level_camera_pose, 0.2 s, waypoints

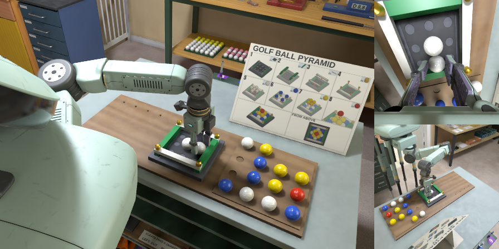R 64 635 666, 7 99 9, 60 -12 79, 38. Base. Camera 703, 3 64 77, 100 -4 0
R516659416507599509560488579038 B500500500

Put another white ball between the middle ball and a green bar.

R516659417508599510560487579053
